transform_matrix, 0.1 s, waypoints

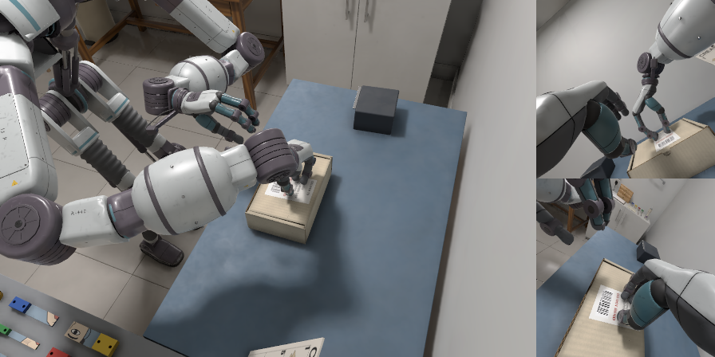R 723 -142 90, 0 0 -100, 13 99 0, 24, tips 21 36 153, 30 81 154, 6 80 154. L 574 -96 174, 82 2 -57, -57 2 -82, 56, tips 21 -20 153, 30 -96 155, 6 -96 155. Base. Camera 973 -712 881, -31 55 -78, 91 40 -8
right matrix: -0.992 0.128 0.004 0.723 0.128 0.992 -0.003 -0.142 -0.004 -0.003 -1.000 0.090; gripper: 0.024; thumb: 0.021 0.036 0.153; index: 0.030 0.081 0.154; middle: 0.006 0.080 0.154
left matrix: 0.009 -0.572 0.820 0.574 -1.000 0.016 0.021 -0.096 -0.025 -0.820 -0.572 0.174; gripper: 0.056; thumb: 0.021 -0.020 0.153; index: 0.030 -0.096 0.155; middle: 0.006 -0.096 0.155
base: 0.000 0.000 0.000

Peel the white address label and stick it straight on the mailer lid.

right matrix: -0.991 0.134 0.001 0.719 0.134 0.991 0.000 -0.143 -0.001 0.000 -1.000 0.095; gripper: 0.025; thumb: 0.021 0.035 0.153; index: 0.030 0.080 0.154; middle: 0.006 0.081 0.155
left matrix: 0.013 -0.573 0.819 0.576 -1.000 0.016 0.027 -0.096 -0.029 -0.819 -0.572 0.173; gripper: 0.055; thumb: 0.021 -0.019 0.153
